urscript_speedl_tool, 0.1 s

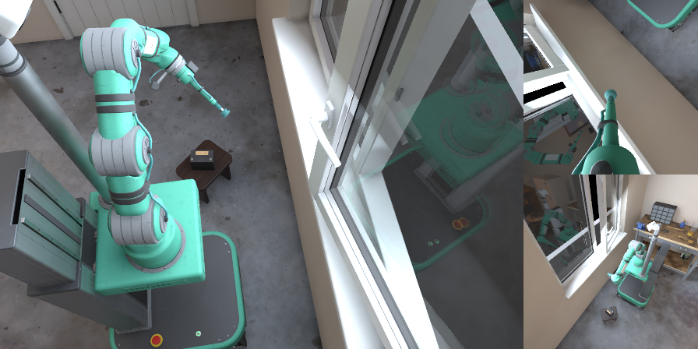R -118 1082 794, 67 66 -33, -54 74 40, 40. Camera 1980, 0 88 47, 100 0 0

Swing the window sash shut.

speedl(in_tool([0.020, -0.238, -0.046, 0.39, -0.23, -0.40]), a=5)
rq_move(0)
